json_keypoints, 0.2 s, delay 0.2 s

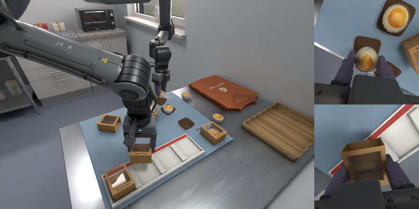R 419 -263 102, -1 0 -100, 72 69 0, 68. L 205 64 86, 0 0 -100, 15 -99 0, 44. Base. Camera 688 -473 532, -55 58 -59, 72 69 1
{"right": {"points": [419.4, -262.8, 222.4, 386.8, -293.4, 102.6, 450.6, -232.2, 102.2]}, "left": {"points": [204.5, 63.4, 206.3, 209.4, 31.8, 86.2, 199.8, 95.5, 86.4]}, "base": [0.0, 0.0, 0.000]}

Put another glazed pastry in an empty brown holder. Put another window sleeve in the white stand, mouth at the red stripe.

{"right": {"points": [455.5, -277.9, 223.8, 444.5, -319.5, 103.9, 466.8, -237.0, 103.7]}, "left": {"points": [204.3, 63.4, 206.4, 208.9, 33.0, 86.3, 199.7, 94.1, 86.4]}, "base": [0.1, -0.1, 0.000]}
